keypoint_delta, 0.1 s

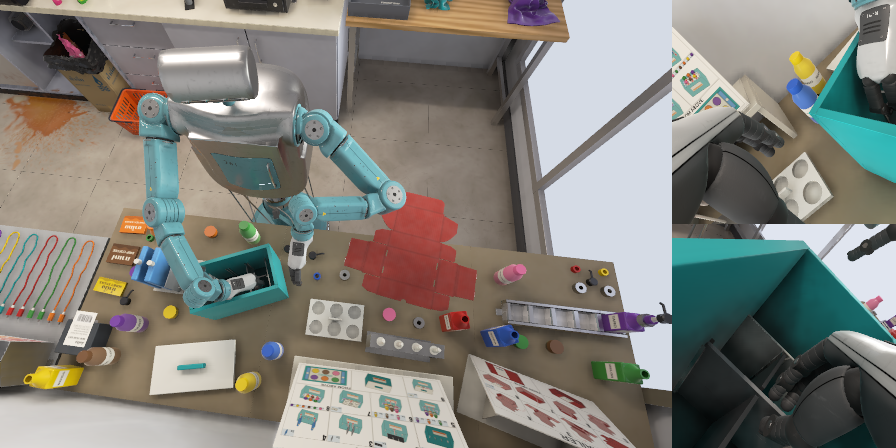R -307 1085 209, 0 100 2, 93 -1 36, 16, tips 15 31 125, 22 62 126, 4 62 125. L -126 969 258, 0 100 0, 12 0 99, 96, tips 15 12 123, 21 -106 124, 4 -106 125. Base. Camera 1205, -1 93 38, 100 1 0

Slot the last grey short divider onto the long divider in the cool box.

R500489500496500498504500502t500500500i500500500m500500500 L500500500
